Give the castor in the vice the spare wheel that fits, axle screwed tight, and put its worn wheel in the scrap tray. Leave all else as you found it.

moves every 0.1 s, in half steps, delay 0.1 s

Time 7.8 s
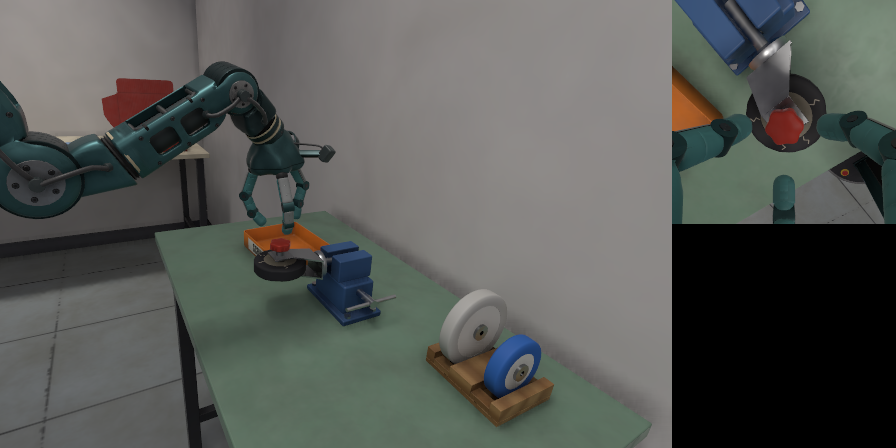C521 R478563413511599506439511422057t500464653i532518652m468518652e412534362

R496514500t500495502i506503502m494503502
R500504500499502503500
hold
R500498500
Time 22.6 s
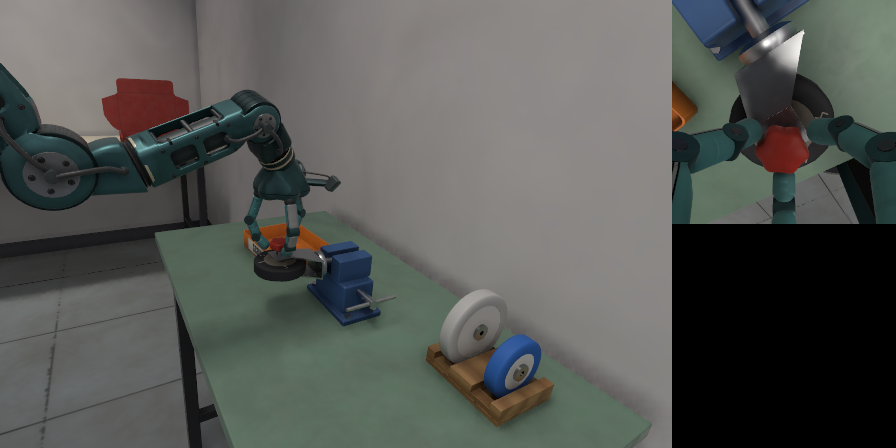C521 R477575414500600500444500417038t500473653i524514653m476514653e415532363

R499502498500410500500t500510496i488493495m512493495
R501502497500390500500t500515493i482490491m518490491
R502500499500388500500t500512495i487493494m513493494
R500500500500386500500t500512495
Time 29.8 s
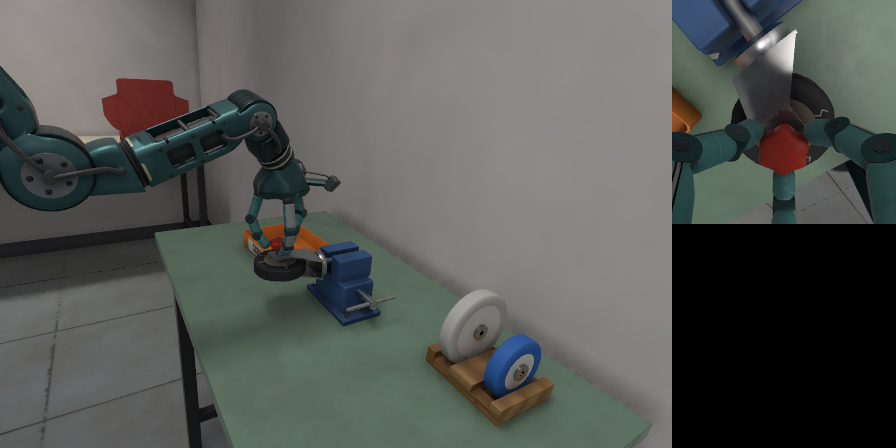C521 R477575414501600500445500416037t500473653i523513653m476514653e414533363

R502500499500388500500t500506497i491495495m509495496
R502500499501388502500t500507497i491495496
R500500500501388502500t500511495i487492493m513493494
R500498500500386500500t500506498i493496497m507496497
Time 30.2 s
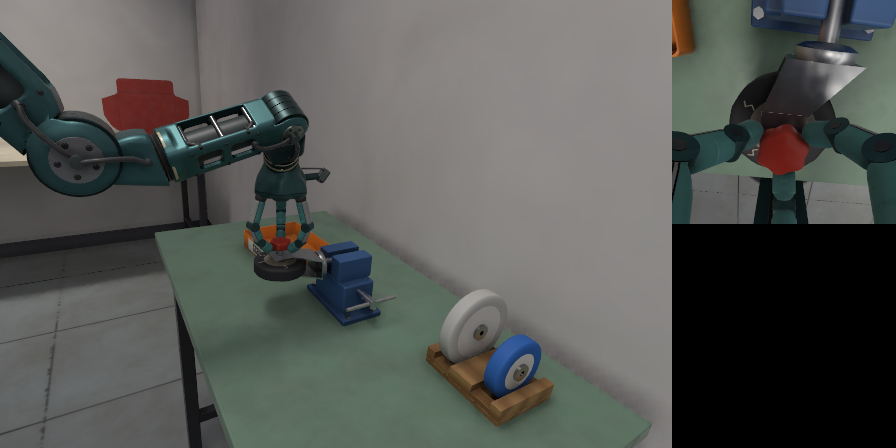C521 R477575414501600500512499401034t500473652i521512652m478513652e423528364

R500498500500386500500t500500501i500500501m500500501
R500498500501436502500t500499500i501501500m499501500
R500500500501526502500t500498500i501501500m498501500
R500500500500590500500t500498499i502501499m498501499
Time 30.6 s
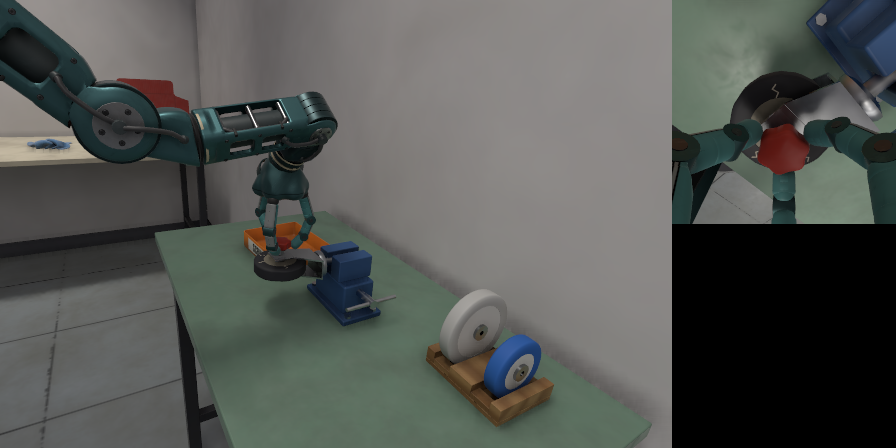C521 R477575414500600500574500432037t500473653i523513653m477513652e433518369

R497500499500612500500t500497500i503501500m498501500
R498498501500612500500t500499500i501501500
R498500501500612500500i502501500
R501500502500612500500t500504501i497498501m503498501
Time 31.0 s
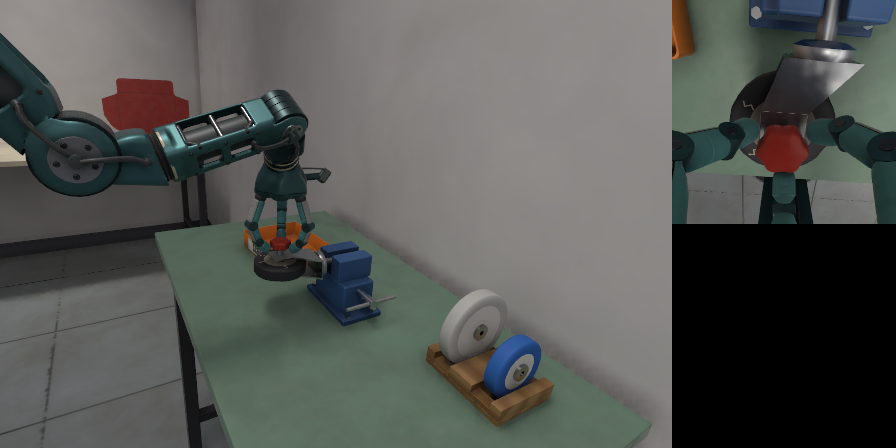C521 R477575414500600500499500400042t500470652i525514652m475514652e423528364

R500502500499612498500t500504500
R498500501501564497500t500505500
R498500501502474499500t500504498i496498498m505497498
R500500500500410500500t500509496i488493494m512493494
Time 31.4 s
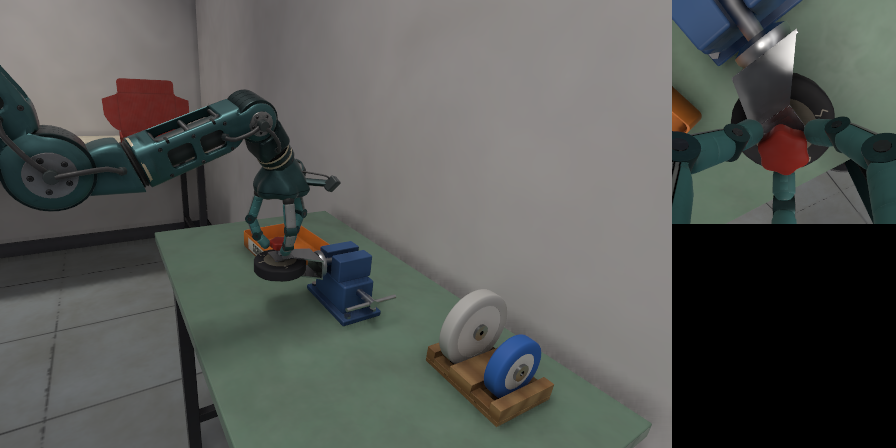C521 R477575414501600500446500416037t500473653i523513653m477513653e414532363

R502500499500390500500t500510496i486492493m513493494
R502500499500388500500t500510496m512493494
R502500499500388500500t500513494i484490491m516491492
R500498500498386501500t500507498i492495497m508495497
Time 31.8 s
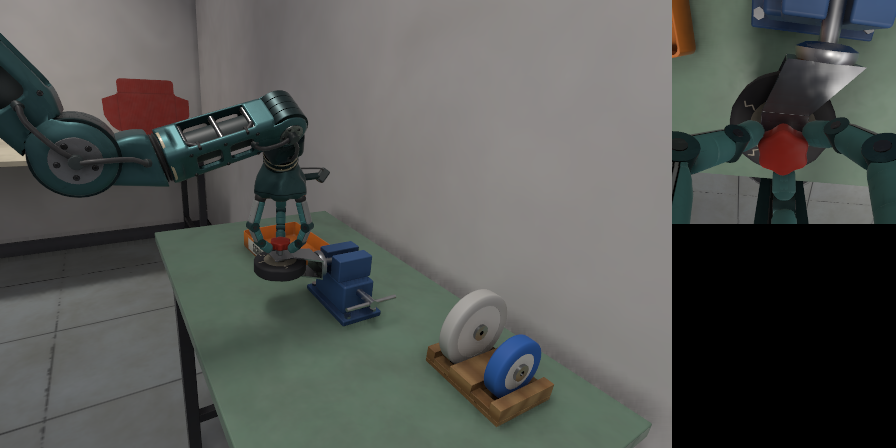C521 R477575414501600500522500403034t500474652i522512652m478512652e422528364

R501498502498386501500t500500501i500500501m500500501
R500498500501412502500t500499500i501501500m499501500
R500498500501456502500t500498500i501501500m499501500
Rt500498499i502501499m498501499
